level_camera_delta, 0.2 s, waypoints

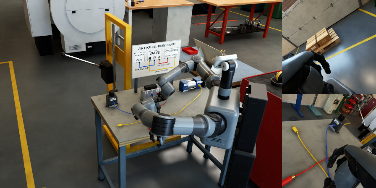R 111 992 1579, 1 100 -9, -72 8 69, 12, tips 18 26 107, 26 67 109, 6 44 75, -13 40 67. L 113 971 1216, -3 100 0, -66 -2 75, 13, tips 17 -26 108, 26 -67 109, 6 -43 75, -13 -40 67. Base. Camera 1070, 1 48 88, 100 -3 0

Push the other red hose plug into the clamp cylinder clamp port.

R491505472502471502499t500500500i501500500m500500500r500500500 L500500500500500500501t500500500i501500500m500499499r500499500 B500500500
